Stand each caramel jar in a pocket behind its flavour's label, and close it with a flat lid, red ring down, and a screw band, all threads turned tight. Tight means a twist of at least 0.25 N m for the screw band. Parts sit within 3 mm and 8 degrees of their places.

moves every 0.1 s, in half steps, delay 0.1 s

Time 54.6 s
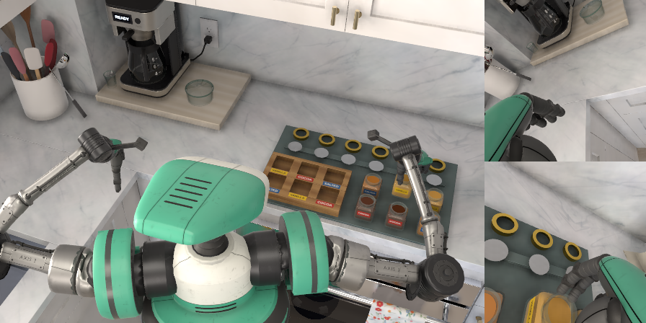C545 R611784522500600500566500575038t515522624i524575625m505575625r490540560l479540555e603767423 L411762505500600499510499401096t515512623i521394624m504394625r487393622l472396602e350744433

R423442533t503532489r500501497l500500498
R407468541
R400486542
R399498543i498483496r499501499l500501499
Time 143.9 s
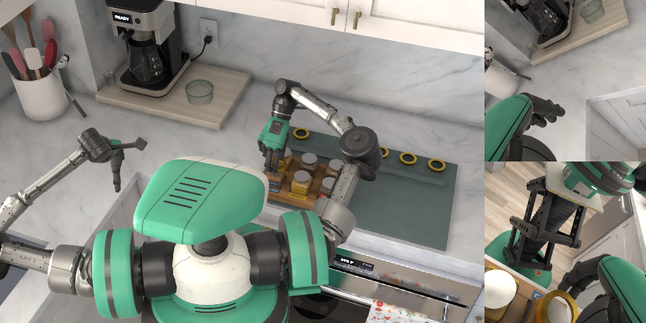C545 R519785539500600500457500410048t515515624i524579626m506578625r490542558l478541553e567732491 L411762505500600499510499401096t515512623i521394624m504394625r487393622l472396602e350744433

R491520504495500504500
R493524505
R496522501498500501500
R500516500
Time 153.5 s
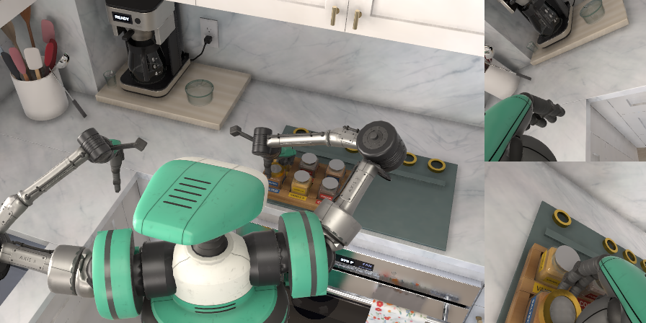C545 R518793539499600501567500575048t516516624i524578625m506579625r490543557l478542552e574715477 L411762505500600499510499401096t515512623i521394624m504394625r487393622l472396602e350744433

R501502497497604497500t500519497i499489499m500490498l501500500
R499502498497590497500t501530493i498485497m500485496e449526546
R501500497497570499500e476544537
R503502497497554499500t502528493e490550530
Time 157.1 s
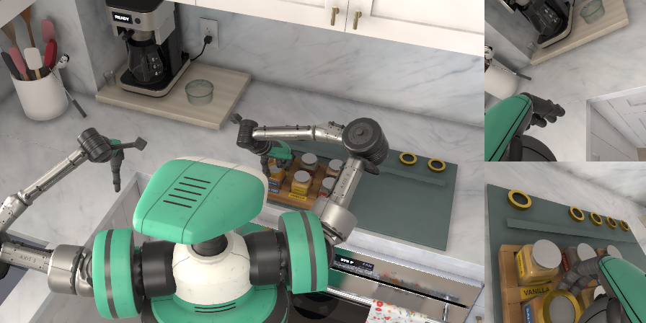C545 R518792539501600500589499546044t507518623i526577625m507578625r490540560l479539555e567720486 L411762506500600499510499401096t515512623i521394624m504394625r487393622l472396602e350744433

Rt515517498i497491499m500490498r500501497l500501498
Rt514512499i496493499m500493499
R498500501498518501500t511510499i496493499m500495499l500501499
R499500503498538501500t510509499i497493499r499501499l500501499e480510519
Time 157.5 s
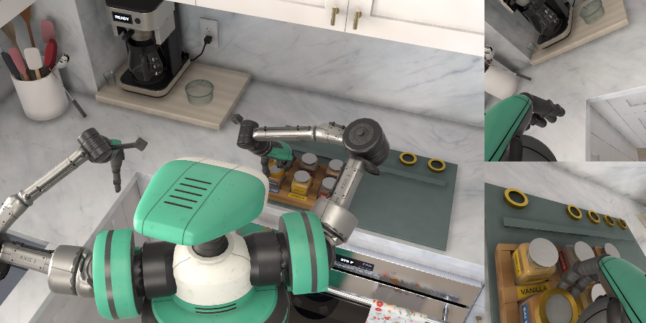C545 R519792538500600500589500545046t511517624i525579625m506576625r490541557l479540552e567720485 L411762505500600499510499400096t515512623i521394624m504394625r487393622l472396602e350744433

R498500505500536500500t510512499i498492499
Rt511515498i499491499m500495499r500501499l500501499
R498500505502506499500t512516497i499490499r500502499l500501499
hold
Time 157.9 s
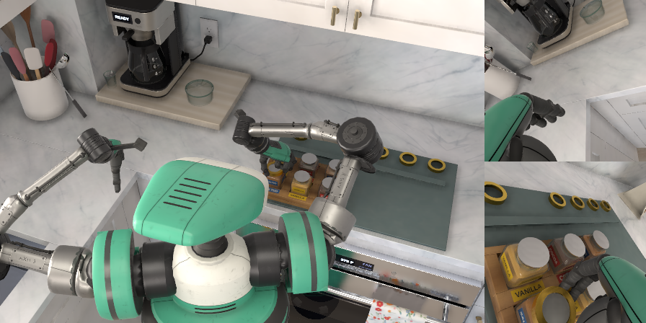C545 R519792538500600500596500528043t511518624i523578625m506574625r490542556l478541551e564721488 L411762505500600499510499400096t515512623i521394624m504394625r487393622l472396602e350744433

Rt513515498
R500500506500502500500t511513498i498490499m499497499
R500500506500500500500t505506500i499496500m500498500
R500500506500498500500t500499500i500501500m501500500
R500500506500498500500m501501500
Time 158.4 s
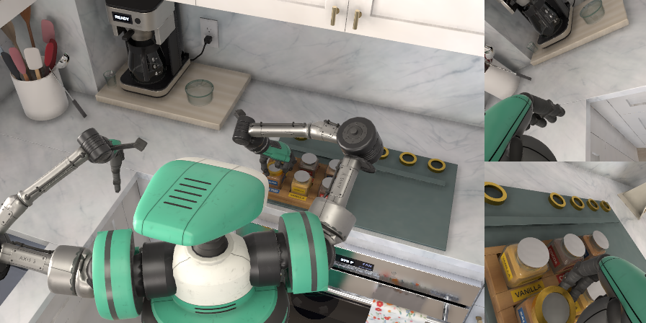C545 R519792538500600500596500529044t510518624i524579626m506574625r490543556l478542551e564721488 L411762505500600499510499401096t515512623i521394624m504394625r487393622l472396602e350744433

R500500504t501499500i500502500m500502500
R499498507t502498500i500502500m500503500
R496496510500498500500t502497500i500504500m500504500
R495496509500484500500t504492500i500506500m500509500r500498503l500498504
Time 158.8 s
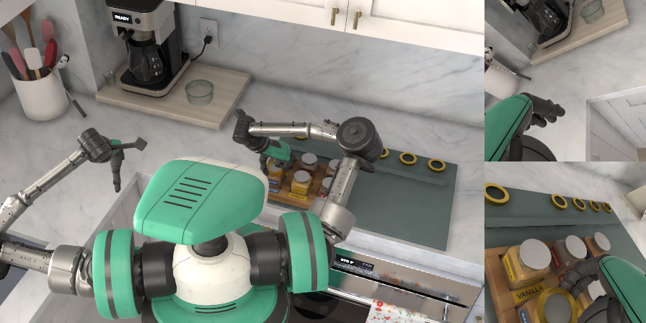C545 R518792539500600500596500529050t510515624i524581626m506577625r490543556l478542551e564721488 L411762505500600499510499401096t515512623i521394624m504394625r487393622l472396602e350744433

R497496503500466500500t505492501i500503500m500509500r500499503l500499503
R500498500503440501500t503496501m500507500r500498506l501498505
R499498498503416501500t502503500m501500500r500499508l501499506
R499500498501430502500t500505500i500496500m500495500
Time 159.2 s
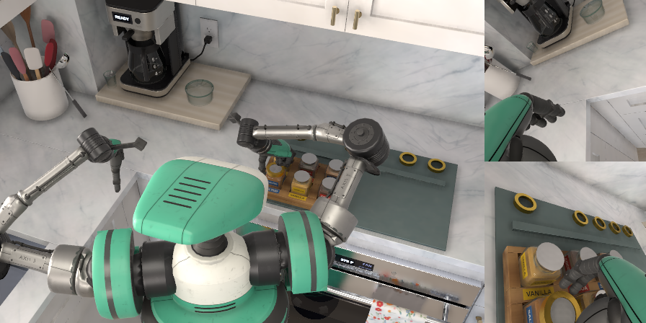C545 R518792540500600500582500558064t515508625i524585626m506587625r490541561l478540555e568721485 L411762505500600499510499401096t515512623i521394624m504394625r487393622l472396602e350744433

Rt500505500m500495500
R500502500500492500500t500505500i500496500m500495500r500500501
Ri500495500m500495500
Rt500501500i500499500m500499500
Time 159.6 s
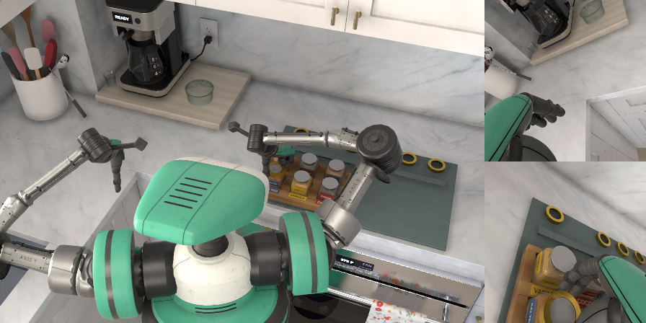C545 R518792540500600500566500575052t515514624i524581626m507581625r490541566l479539559e574721481 L411762505500600499510499401096t515512623i521394624m504394625r487393622l472396602e350744433

R501500497500502500500t501510499i499495499m500495499r500500499l500500499
R501500497500516500500t502523495i499490498m500489497r500500497l500500497
R500500500500536500500t503533491i499484497m499484496l501500497
R500500500500550500500m499484496r500500497e465498527
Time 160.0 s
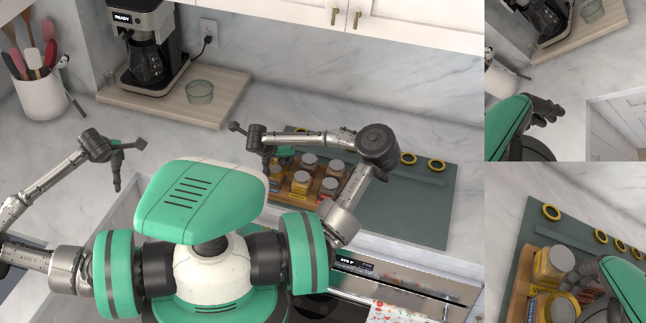C545 R518792540500600500571500570047t514517624i524578625m507580625r490541564l478539557e573721481 L411762505500600499510499401096t515512623i521394624m504394625r487393622l472396602e350744433

R500500500499554498500t505532491i498483497m499481495r500500497l501501498
R502500499499540498500t509530492i497484497l501500498
Rt510527494i497487498m499483497r500500497l500500498
Rt509523495i497491498m499486497l500500498
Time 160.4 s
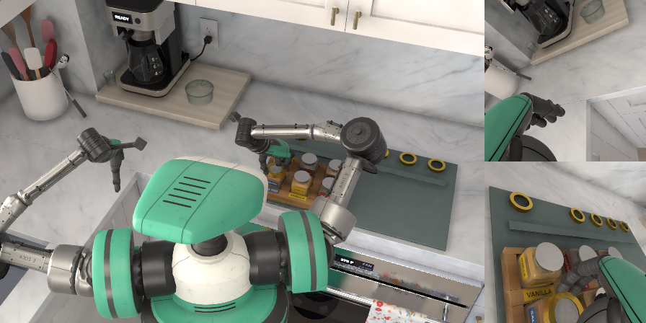C545 R517792540500600500589499546044t511518624i525575625m507580625r490540561l479539554e566720486 L411762506500600499510499401096t515512623i521394624m504394625r487393622l472396602e350744433

R504500494t509519497i497493499m499488498r500501497l500500498
Rt509515498i497495500m499489498l500501498
R503502497498520501500t509513498i497496499m499490498r500501498
R503502497498554501500t508512498m499491498r500501498l500501499
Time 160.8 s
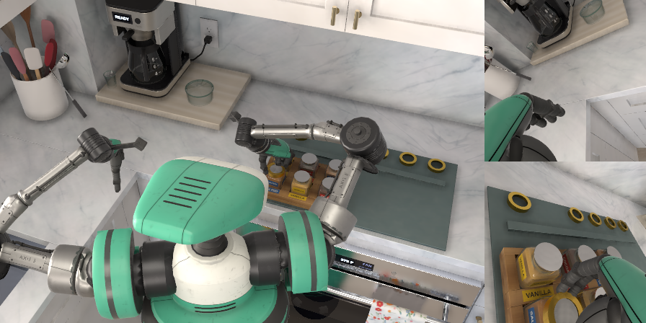C545 R518792540500600500589500545045t513518624i525575625m507580625r490541558l479540552e566720486 L411762506500600499510499401096t515512623i521394624m504394625r487393622l472396602e350744433

R504502494498566501500i498496499m499489498l500501499e468518528
R501502493499542498500t501512498i499495500m499488498r499501499
Rt498513498m499488498r499501499
R500504494498502501500t498512498
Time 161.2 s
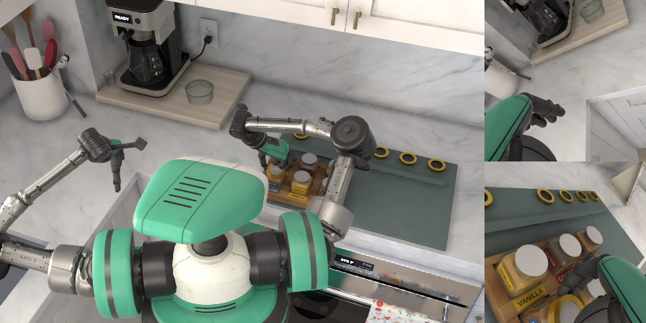C545 R518792540501600501599499514040t519521624i523572625m507579625r490542556l478541551e561722490 L411762506500600499510499401096t515512623i521394624m504394625r487393622l472396602e350744433

Rt498510498i500499500m498492499
R500504494t499506499m499495499
R500502496498496501500t500501500i500499500m500499500
R500502496498494501500t501499500i500501500m500501500
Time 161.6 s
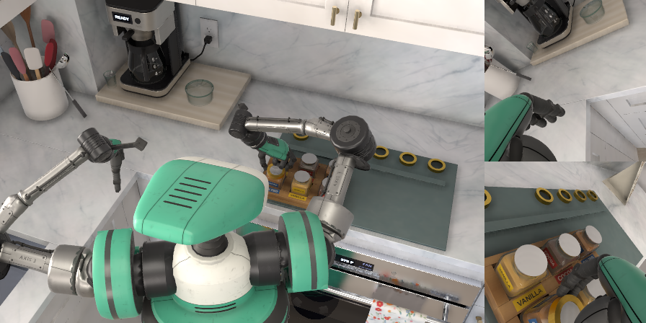C545 R518791540500600500599500514040t519521624i523572625m507579625r490543556l478541551e561722490 L411762505500600499510499401096t515512623i521394624m504394625r487393622l472396602e350744433

Rt500499500i500502500m500501500
R502502495t500498500i500503500m500502500
R504500494t499498500i500503500m500502500
R506500493500498500500t497491500i500510500m500508500r500499502l500499502
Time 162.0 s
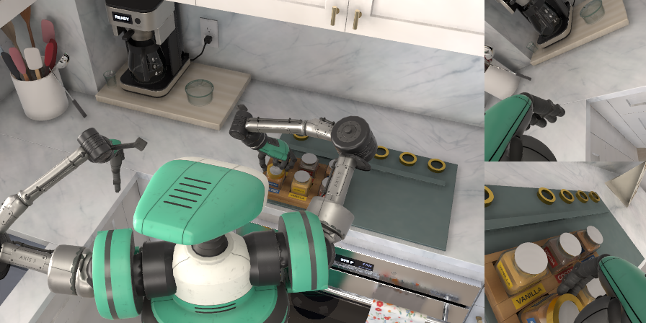C545 R518792539500600500599500516046t520518624i524575625m508581625r490543556l478541551e561722490 L411762505500600499510499401096t515512623i521394624m504394625r487393622l472396602e350744433

Rt496490500i500511500m499506500r500498506l501498505
Rt495490500i500509500m499503500r500500505l500499504
Rt497496500i500502500m499498500r500500503
Rt499500500r500500502l500500502
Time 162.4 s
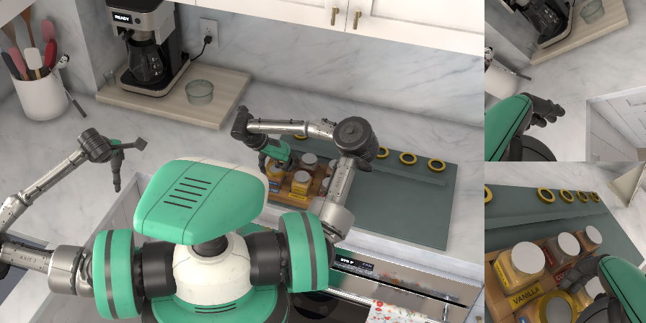C545 R519792539500600500599500517065t516507624i524586625m507587625r490541561l478540555e562722489 L411762505500600499510499401096t515512623i521394624m504394625r487393622l472396602e350744433

R501486502t500502500r500500502
R502462506500498500500t500502500i500499500r500500502
R511446522503490501500r500500502l500500502
R523452553503476501500r500500502
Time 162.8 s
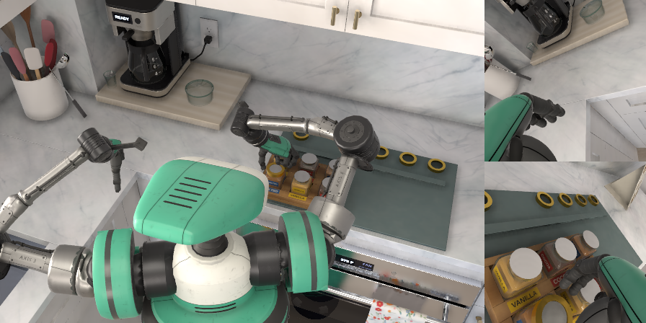C545 R519787540500600500598500518062t515508624i524585625m506585625r490541563l478540557e562721489 L411762505500600499510499401096t515512623i521394624m504394625r487393622l472396602e350744433

R536470580500460500500
R544494594500444500500r500499501l501500501
R545510598502430499500r500499501e539526489
R545520598503418501500
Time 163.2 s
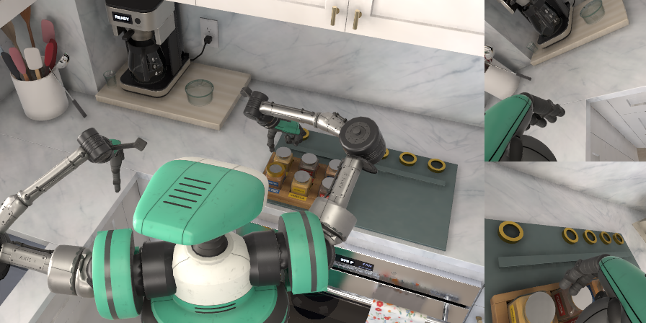C545 R526782556500600499588501548062t515508624i524585625m506585625r490541565l478540559e565720486 L411762505500600499510499401096t515512623i521394624m504394625r487393622l472396602e350744433

R543524597503414501500
R544528594504414500500
R544534594504420500500
R543540593504430500500e504536511
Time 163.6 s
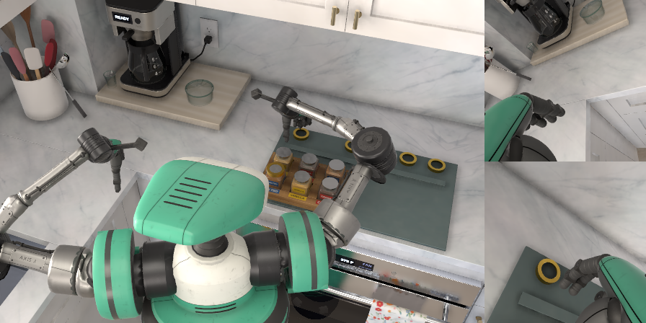C545 R535787577500600499545501589062t515508624i524585625m506585625r490540566l479540559e573727485 L411762505500600499510499401096t515512623i521394624m504394625r487393622l472396602e350744433

R541542587504444500500e489536522
R534544575504462500500e480540530
R527544556503478501500e473536530
R516546535503488501500e478526522
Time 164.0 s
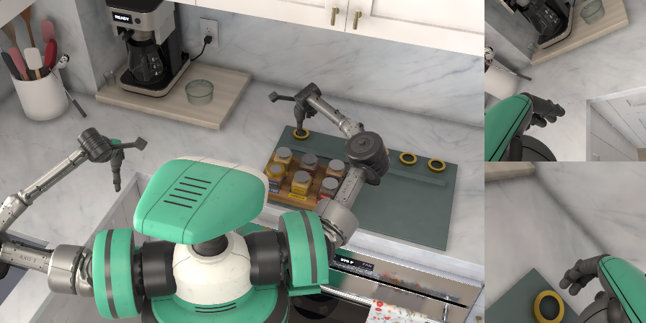C545 R542796594500600499511501599062t515509624i524585625m506585625r490540566l479540559e571735489 L411762505500600499510499401096t515512623i521394624m504394625r487393622l472396602e350744433

R507530519e487512511
R503518507e493500503
Re496498501
hold
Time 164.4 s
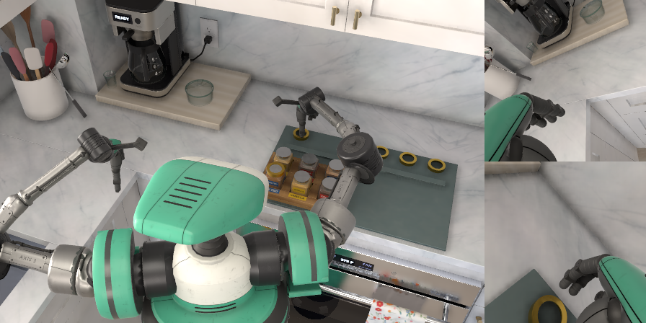C545 R543801597500600500507500600062t515509624i524585625m506585625r490540566l479540559e567738493 L411762505500600499510499401096t515512623i521394624m504394625r487393622l472396602e350744433

hold
hold
R503520503
R504536505t500502500i500498500m500498500
R501538504t500505500i500497500
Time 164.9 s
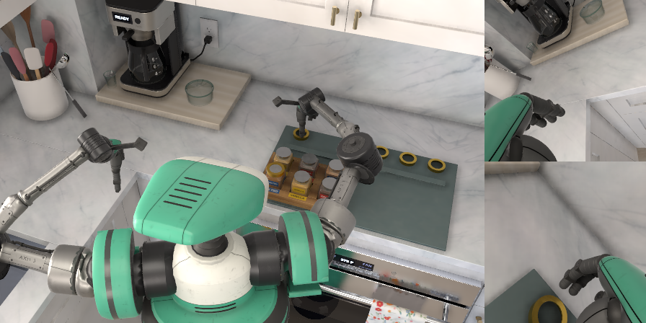C545 R544803598500600500507500600062t515509624i524585625m506585625r490540566l479540559e567739493 L411762505500600499510499401096t515512623i521394624m504394625r487393622l472396602e350744433

R501526502t500502500
R500514500t500505500i500495500m500495500
R500506500t500504500i500495500
Rt500504500m500495500
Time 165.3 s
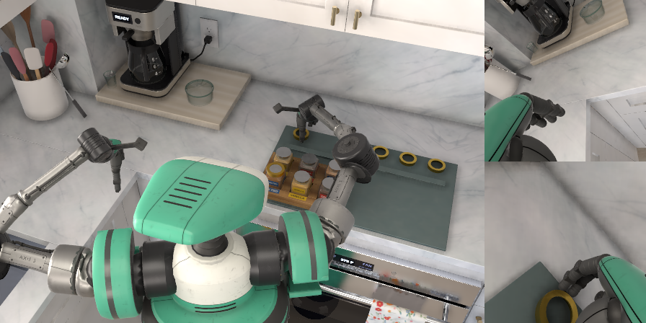C545 R544809598500600500507500600055t515512624i524581625m506582625r490540566l479540559e565740494 L411762505500600499510499401096t515512623i521394624m504394625r487393622l472396602e350744433

Rt500506500i500497500
Rt501518497i499492499m500493498r500500497l500500498
R499496498t502527494i499488498m500489497
R497472493500494500500t501522496m500491498r500500497l501500497
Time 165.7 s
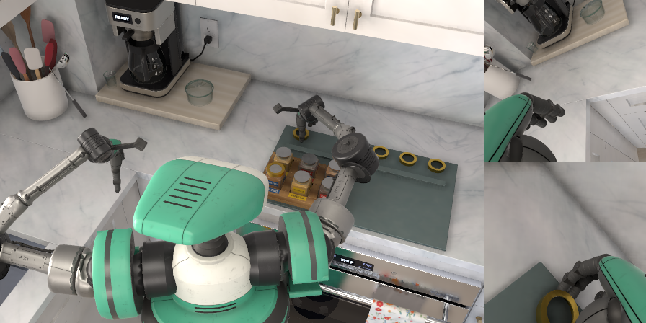C545 R544809598500600500507500600048t515515624i524579625m506579625r490540565l479540559e565740494 L411762505500600499510499401096t515512623i521394624m504394625r487393622l472396602e350744433

R493446483500484500500t501519497m500490498r500500497
R483428464500460500500t501515498i499491499m500492499l501501498
R475426448500434500500t501512498i499493499m500494499r500500497l500500498e550478458
R473438442500416500500t501509499i499494500m500496499l500500498e544488463
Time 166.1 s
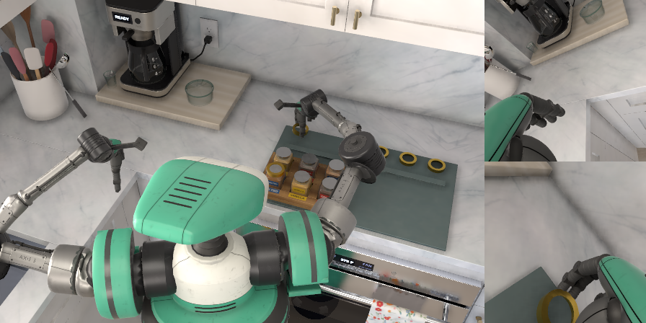C545 R542798593500600500487500599047t515516624i524578625m506578625r490540561l479540555e573735488 L411762505500600499510499400096t515512623i521394624m504394625r487393622l472396602e350744433

R473454444500408500500t501507499i499495500m500497499r500501497l500500498e528498478
R475468448498404501500i499496500l500501498e512510493
R474470452499402503500t501506500m500497500e497518510
R476476451499402503500t501507500r500501499
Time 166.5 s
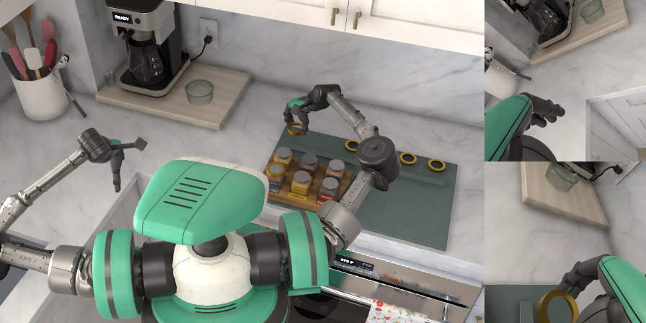C545 R537790583501600500436501576048t515515624i524578626m506578625r490541558l479540553e577735485 L411761505500600499510499400096t515512623i521394624m504394625r487393622l472396602e350744433

R476478451498404501500t501509499i500495499
R473480448498404501500m500496499r500501499
R471484443498406501500l500501499
R469488437498416501500
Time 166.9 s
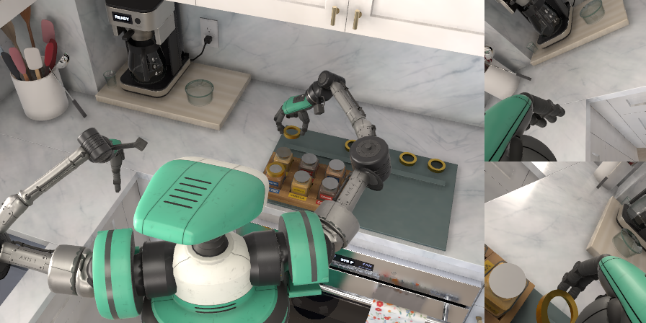C545 R532785572501600501402501517048t516515624i524578625m506578625r490542557l478541552e572738490 L411762505500600499510499401096t515512623i521394624m504394625r487393622l472396602e350744433

R469492437498430501500
R474502446498454501500
R480510461498476501500
R491510478
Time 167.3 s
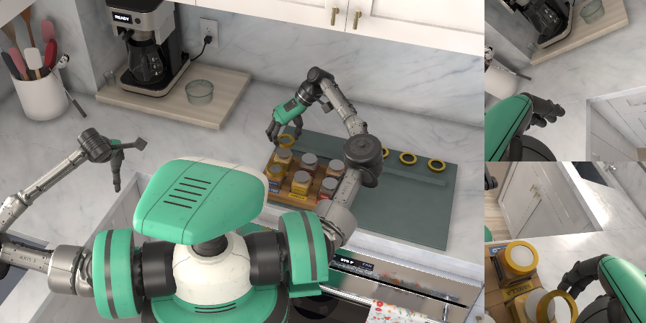C545 R526783560500600501405500468048t516515624i524578625m506578625r490542557l478542551e570738491 L411762505500600499510499401096t515512623i521394624m504394625r487393622l472396602e350744433

R497504493
hold
hold
R500512500502500499500
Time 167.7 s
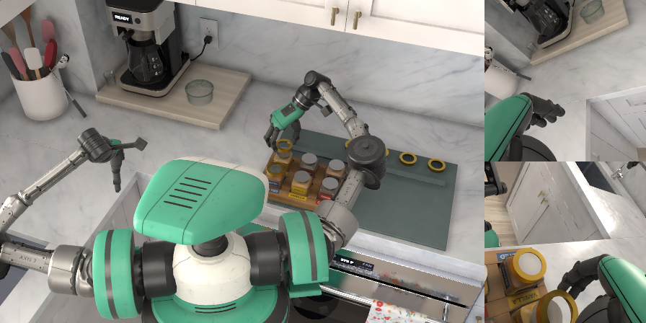C545 R525785557500600500406500465048t516515624i524578625m506578625r490542557l478542551e571738490 L411762505500600499510499401096t515512623i521394624m504394625r487393622l472396602e350744433

R501524497504500500500e509498494
R501528497
R502522499
R500518500
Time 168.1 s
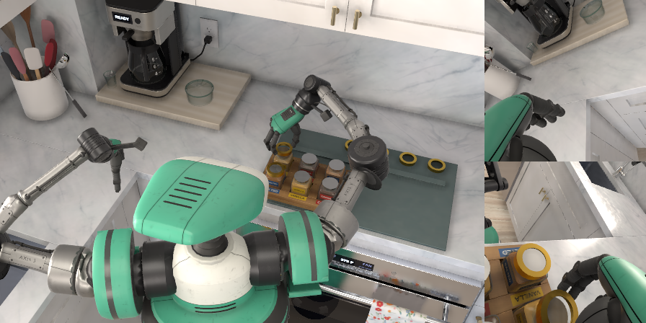C545 R525788557500600502406501465048t516515624i524578625m506578625r490542557l478542551e572738489 L411762505500600499510499401096t515512623i521394624m504394625r487393622l472396602e350744433

R500512500500504500500
R499506498500526500500
R499504498500554500500e542478460 Le502500499
R501504497500580500500t501511499i498495500r499501499
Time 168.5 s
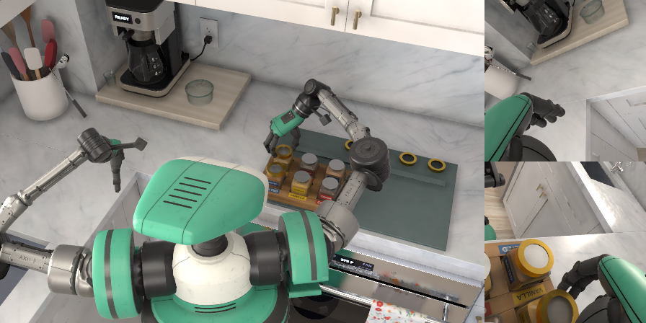C545 R525791557500600502404501472048t515515624i524578625m506578625r490542557l478542551e574739488 L411762505500600499510499401096t515512623i521394624m504394625r487393622l472396602e350744433

R499504498500594500500
R499504498500602500500t502511499
R497504499501602502500
R497504497501592502500t503510499
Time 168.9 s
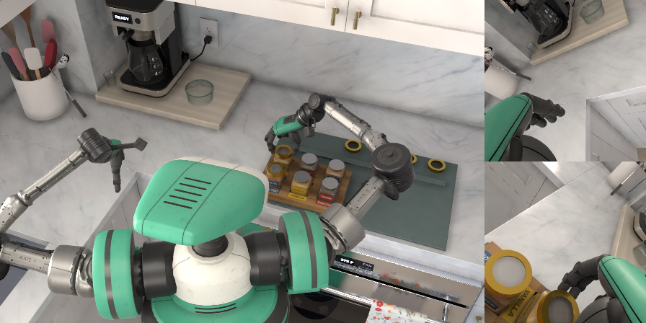C545 R526791557503600502406502534048t514515624i523578625m506578625r489543556l478542551e585733477 L411762505500600499510499401096t515512623i521394624m504394625r487393622l472396602e350744433

R497504497501584502500
R495504498498580501500
R494504496498580501500
R494506496497582499500e450430505
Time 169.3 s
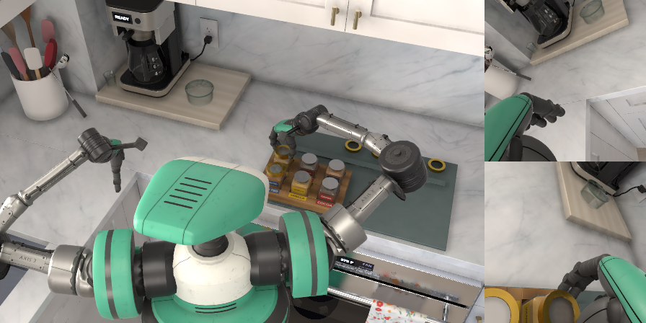C545 R526791558503600501444501583048t514515624i523578625m506578625r489543556l478542551e586723470 L411762505500600499510499401096t515512623i521394624m504394625r487393622l472396602e350744433

R496506495497588499500e457456515
R499506496497594497500t504509499e465488531
R501506497499600496500e471516546
R501506497499602496500m500494499e465526557
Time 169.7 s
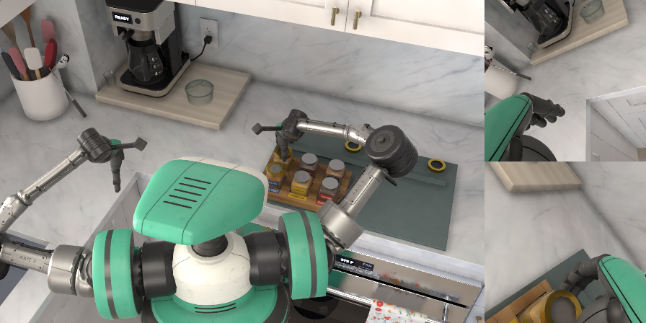C545 R526791558503600499503501600048t514516624i523578625m506580625r489543556l478542551e577714472 L411761505500600499510499401096t515512623i521394624m504394625r487393622l472396602e350744433

R500504500499604498500e456532563
R500504500497602499500t501509499i499493499m500493499e447528562
R499504498497570499500
R499504496497530499500t500510499
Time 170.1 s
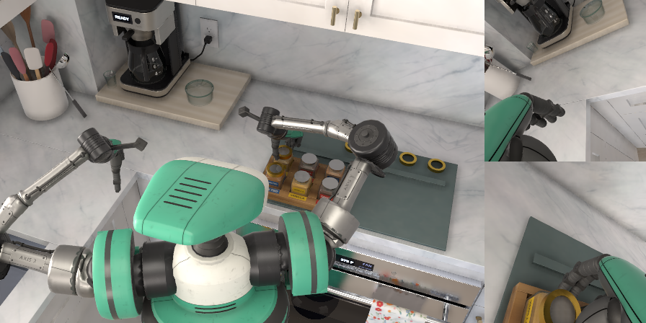C545 R526792557501600498569500572048t517516624i523578625m506579625r489543556l478542551e569720484 L411762505500600499510499401096t515512623i521394624m504394625r487393622l472396602e350744433

Rm501494499
hold
Rt500508499i500494499m500495499
R499502498t500503500i500498500m500498500
